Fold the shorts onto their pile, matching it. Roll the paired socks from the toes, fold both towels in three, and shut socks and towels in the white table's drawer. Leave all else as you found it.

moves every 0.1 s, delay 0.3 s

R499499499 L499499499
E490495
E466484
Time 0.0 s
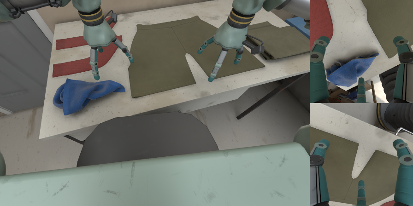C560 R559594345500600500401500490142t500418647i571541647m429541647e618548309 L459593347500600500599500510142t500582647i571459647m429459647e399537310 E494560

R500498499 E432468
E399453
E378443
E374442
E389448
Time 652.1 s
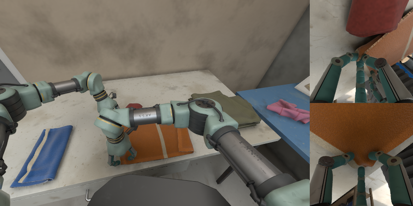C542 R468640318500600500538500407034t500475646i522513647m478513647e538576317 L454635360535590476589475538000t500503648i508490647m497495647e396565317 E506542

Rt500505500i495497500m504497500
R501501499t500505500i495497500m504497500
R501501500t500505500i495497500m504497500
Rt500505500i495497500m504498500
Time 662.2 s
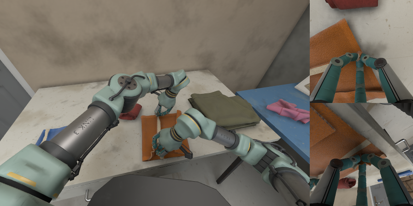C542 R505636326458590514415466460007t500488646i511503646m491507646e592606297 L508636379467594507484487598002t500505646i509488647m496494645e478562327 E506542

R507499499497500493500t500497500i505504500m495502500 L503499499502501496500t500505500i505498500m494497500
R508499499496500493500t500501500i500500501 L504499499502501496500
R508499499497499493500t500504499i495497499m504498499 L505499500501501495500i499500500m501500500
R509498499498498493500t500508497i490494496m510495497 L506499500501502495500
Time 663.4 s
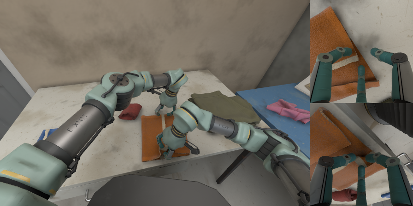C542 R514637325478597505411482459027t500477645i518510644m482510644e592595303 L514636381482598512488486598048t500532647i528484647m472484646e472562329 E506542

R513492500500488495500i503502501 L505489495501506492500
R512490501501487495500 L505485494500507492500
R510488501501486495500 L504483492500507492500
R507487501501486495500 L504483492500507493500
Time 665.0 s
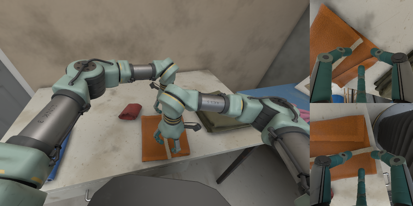C542 R515624326503600501441502419048t500468646i528516647m473516646e582571316 L516623372506600508525491596048t500532647i528484647m472484646e452553332 E506542

hold
hold
hold
B501496500
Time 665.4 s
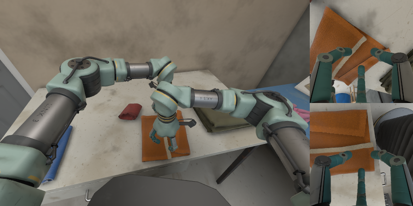C542 R513622326505600501446504416048t500468646i528516647m473516646e579569317 L515622370506600506530493595048t500532647i528484647m472484646e450552333 E506542

B505484500
B511469500
B514459500
B514458500
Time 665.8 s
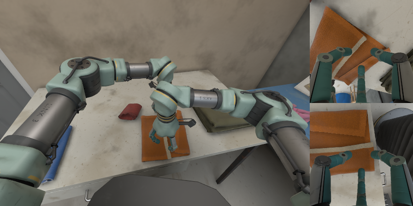C542 R513622326506600501446504416048t500468646i528516647m473516646e581569317 L515622370507600506530492595048t500532647i528484647m472484646e452552333 E506542

B511467500
B507482500
hold
hold
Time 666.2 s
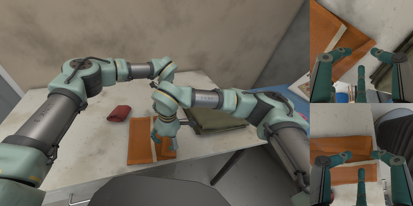C542 R512623326504600501446503416048t500468646i528516647m473516646e576569316 L514623370505600505530493595048t500532647i528484647m472484646e447552332 E506542

hold
hold
hold
hold
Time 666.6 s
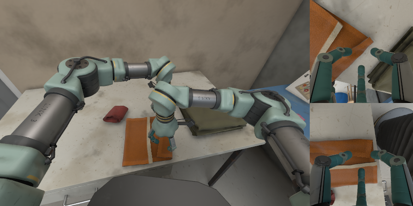C542 R513622326506600501446504416048t500468646i528516647m473516646e580569317 L515622370507600506530492595048t500532647i528484647m472484646e451552333 E506542

hold
hold
R497502499500501499500t500497501i503501500m497502501 L499502501499501501500t500503500i502499500m498499500
R497506500500502498500 L502506504499502501500
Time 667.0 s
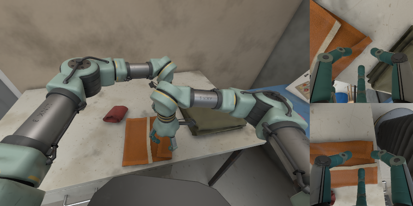C542 R512623326505600501446503416048t500468646i528516647m473516646e578569317 L514623370506600506530493595048t500532647i528484647m472484646e449552332 E506542

R496510501499504498500i502501500m498501500 L505512507498504503500i502499500m498499500
R495513502499505497500t500499500 L505515509497505503500
R494515502499505497500 L505517510497505504500
R494516502500505497500 L505518509497505503500
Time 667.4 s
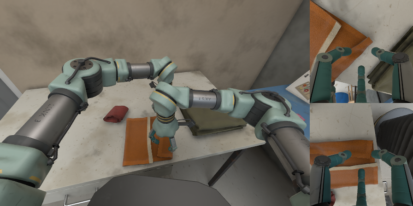C542 R512624326506600500445504417053t500466647i530517647m470517647e578570317 L515624372505600504532494595053t500535647i529483647m471483646e453553333 E506542

R495516501500504497500 L504517507498504503500
R496515500500503498500 L502517505499504502500
R497514500 L501515503
R499513500 L501513501500501501500
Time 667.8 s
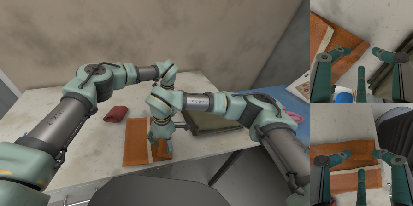C542 R511629327510600499440505420053t500465647i530517647m470517646e574572317 L517630375501600501537499593053t500535647i530483647m470483647e461557332 E506542

R499512499 L500512500
R500512499 L500511499
R500511499 L499511499
R500510499 L499510498
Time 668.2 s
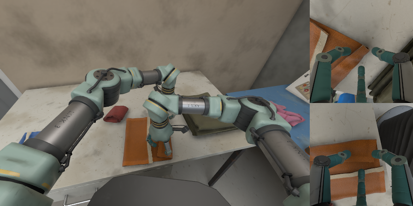C542 R510634327511599499439505421053t500465647i530517647m470517646e573575317 L517635376500600500539500592053t500535647i530483647m470483647e464560331 E506542

R500507499 L499508498
R500505499 L500505498
R500503499
hold
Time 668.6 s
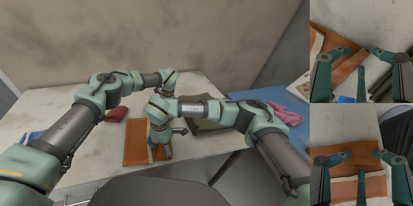C542 R510637327511599499439505421053t500465647i530517647m470517646e573577317 L517638376500600500539500592053t500535647i530483647m470483647e465563331 E506542

hold
hold
hold
R500499499500500503500t500506500i495498500m504498500 Lt500495500i496502500m504502500
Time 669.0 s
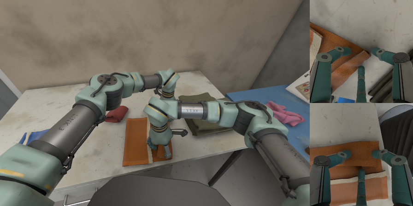C542 R510638327511599499439505421053t500465647i530517647m470517646e573578316 L517639376500600500539500592053t500535647i530483647m470483647e465563331 E506542

R500499499501500505500
R501500499501500505500t500506500i495497500m504498500 L499498498t500495500i496502500m504502500
Rt500506500i495497500m504497500 Lt500495500i496503500m504503500
R500499498500500502500t500506500i495497500m504497500 L498498498t500495500i496503500m504503500
R499499499t500506500i495497500m504498500 Lt500495500i496503500m504502500
Rt500506500i495497500m504498500 L498498499t500495500i496502500m504502500
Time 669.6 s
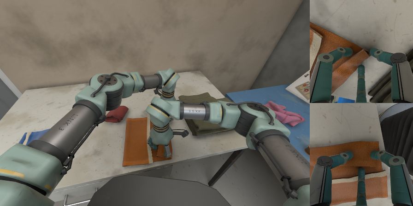C542 R510639327507600499439504421042t500472647i525515647m474515646e575580315 L517639376500600500539500592044t500529647i526485647m474485647e465563331 E506542

Rt500506500i495497500m504498500 L498497499t500495500i495502500m504502500
R500499499t500506500i495497500m504498500 Lt500495500i495502500m504502500
Rt500506500i495497500m504498500 L499497498t500495500i496502500m504503500
Rt500506500i495497500m504497500 Lt500495500i496503500m504503500
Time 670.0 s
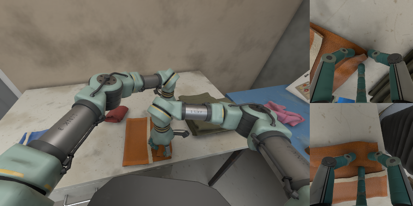C542 R510639327505600499439503421029t500479647i520512647m479512647e576580315 L517639376500600500539500592033t500523647i521488647m478488647e464563331 E506542

Rt500506499i495497499m504497500 L499498498t500495500i496503500m504503500
R500500499t500506499i494497499m504497500 Lt500495500i496503500m505502500
Rt500506500i495497500m505498500 L498498498t500495500i495503500m505502500
Ri496497500m505498500 Lt500494500i495503500m505503500
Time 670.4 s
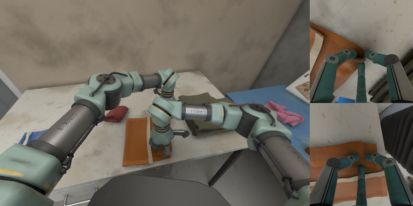C542 R510639327505600499439503421017t500487647i514509647m483510647e576580315 L517639376500600500539500592021t500517647i516491647m483491647e464563331 E506542

Rt500505500i495497500m505497500 L498497498t500494500i495503500m506504499
Rt500506500i495497500m505497500 Lt500494500i495503500m507505499
Ri495497499m506496499 Lt500494499i495503499m506504499
Rt500505499i494496499m507496499 Lt500493499i494503499m506504499
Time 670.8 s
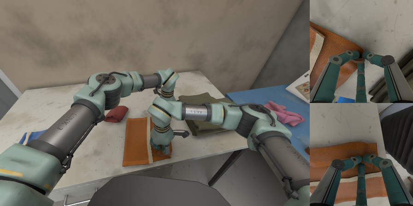C542 R510639327505600499439503421007t500493647i510506647m487508647e576580315 L516639376500600500539500592013t500512647i512494647m486491648e464563331 E506542

Ri493496499m507495499 Lt500492499i494503499m507505499
Ri492496498m508495498 Lt500497498i493504499m503502498
Ri494496497m505497497 Li494503498
Rt500514492i481489487m518490488 Lt500484491i483510489m518512489
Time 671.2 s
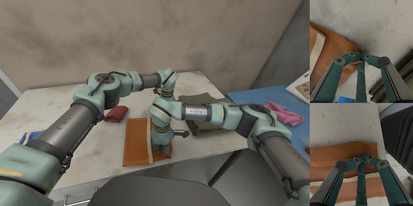C542 R510639327505600499439503421000t500496648i508504649m490506649e576580315 L516638376500600500539500592004t500508649i508495648m490493649e463563331 E506542

Rt500524485i470483475m529483477 Lt500474485i473516477m531518478
Rt500530478i462478464m535479467 Lt500467478i465520466m539522466
Rm534479468
hold
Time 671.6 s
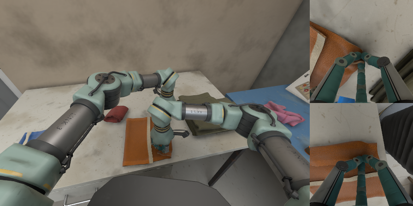C542 R510639327505600499439503421000t500497648i506504649m493505648e576580315 L516638376500600500539500592002t500507648i506497648m489494649e463563331 E506542

Ri465477465 Li466518468
hold
hold
hold
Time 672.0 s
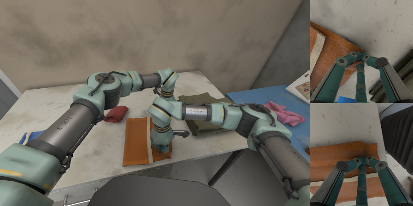C542 R510639327505600499439503421000t500497647i505505649m495505647e576580315 L516638376500600500538500592000t500505648i506498648m490492648e463563331 E506542

hold
hold
hold
hold
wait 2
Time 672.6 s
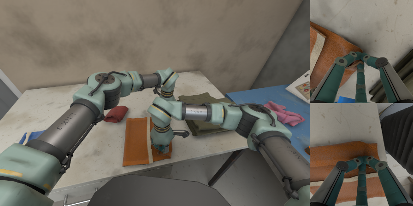C542 R510639327505600499439503421000t500497647i505505649m495505647e576580315 L516638376500600500539500592000t500505648i507498648m490492648e463563331 E506542

hold
hold
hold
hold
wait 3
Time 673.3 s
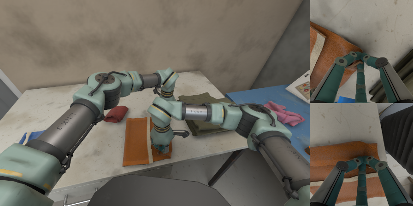C542 R510639327505600499439503421000t500497647i505505649m495505647e576580315 L516638376500600500539500592000t500505648i507498648m491492648e463563331 E506542

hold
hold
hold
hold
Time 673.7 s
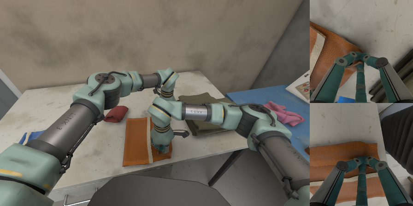C542 R510639327505600499439503421000t500497647i505505649m495505647e576580315 L516638376500600500538500592000t500505648i507498648m491492648e463563331 E506542

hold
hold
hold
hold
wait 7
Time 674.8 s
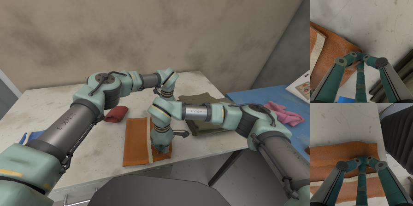C542 R510639327505600499439503421000t500497647i505505649m495505647e576580315 L516638376500600500538500592000t500505648i507498648m491492648e463563331 E506542

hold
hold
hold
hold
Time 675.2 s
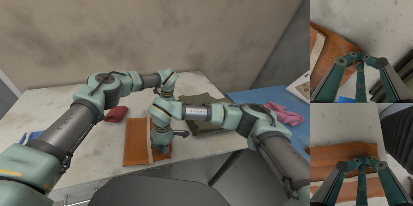C542 R510639327505600499439503421000t500497647i505505649m495505647e576580315 L516638376500600500538500592000t500505648i507498648m491492648e463563331 E506542

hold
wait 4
R499495499500499499500 L497495498500500498500
R498491498 L495491498500500497500
R496486498500498498500 L493486498500500496500
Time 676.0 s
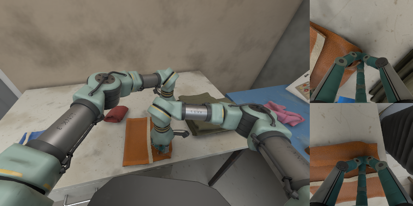C542 R510639327505600499439503421000t500497647i505505649m495505647e576580315 L516638376500600500538500592000t500505648i507498648m491492648e463563331 E506542

R495483498501498498500 L492484498500500495500
R496482498501498497500 L492484498500500495500
R497484498500498498500 L493485498500500496500
R498489498
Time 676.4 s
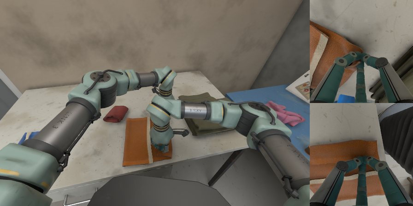C542 R509636327507600499440504420000t500497647i505505649m495505647e574578316 L515635375503600500539499592000t500505648i507498648m491492648e459561332 E506542

R499493499500499499500 L498493498
hold
Rt500501499i498497498m501497499
Rt500498499i499497498m501498499
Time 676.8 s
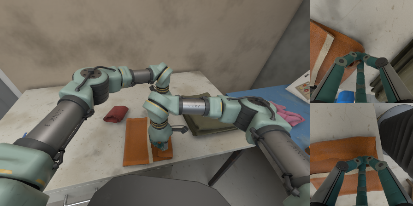C542 R509632327509600500442505419000t500497647i505505649m495505647e573574317 L513632375507600500538497592000t500505648i507498648m491492648e455559332 E506542

Rt500498499i498498498m501498499
R500499499t500503497i493496495m506496496
hold
Ri493496496
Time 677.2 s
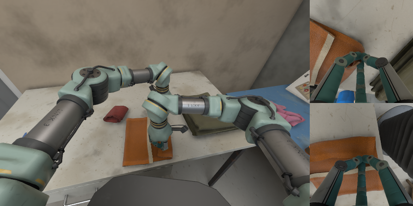C542 R509632327509600500442505419000t500494647i507505649m493505648e572574317 L513632375507600500538497592000t500505648i507498648m491492649e454559332 E506542

Rm506497497
hold
hold
hold
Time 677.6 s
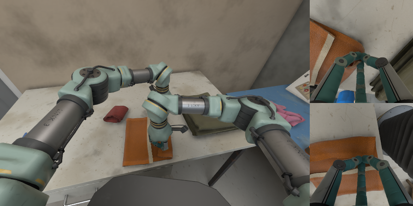C542 R509632327509600500442505419000t500494647i507504648m493504647e572574317 L513632375507600500538497592000t500505648i507498648m491492649e454559332 E506542

hold
hold
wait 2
Ri493497496
hold
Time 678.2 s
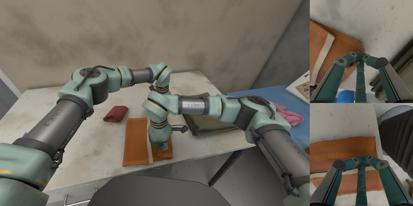C542 R509632327509600500442505419000t500494647i507505648m493504647e572574317 L513632375507600500538497592000t500504648i507498648m491492649e454559332 E506542

Ri494497496
Rm506498497
Rt500503498
hold
